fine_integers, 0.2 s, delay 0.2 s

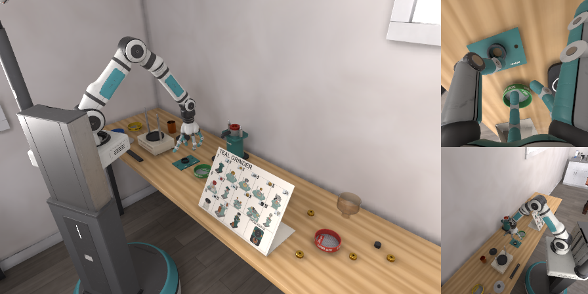R 499 -244 113, 0 -1 -100, -14 -99 1, 57, tips 0 -37 147, 109 -35 132, 22 30 147, -21 30 147, -110 -35 132. Base. Camera -813 -1011 983, 79 35 -51, 39 -92 -4
49893,-24393,11297,31276,-2265,32,5744,0,-3659,14670,10938,-3527,13245,2158,2979,14694,-2142,2991,14702,-10982,-3531,13207,0,0,0

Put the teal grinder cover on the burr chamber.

47791,-20517,6529,31074,-4625,72,5714,0,-3671,14677,11300,-3656,12920,2143,2975,14699,-2143,2975,14707,-11286,-3640,12890,3,0,-1
